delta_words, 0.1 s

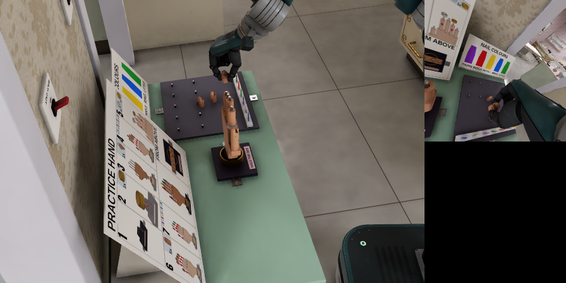R -11 764 1036, 0 100 1, -94 -1 35, 1, tips 14 37 124, 17 61 125, 6 45 63, -10 42 57, -22 42 51. Base. Camera 905, -4 69 72, 100 6 0

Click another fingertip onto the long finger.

R right 1 up 17 near 27 ccw 10 close 1t507528487i504472487m500500500r500500500l501499500 B500500500
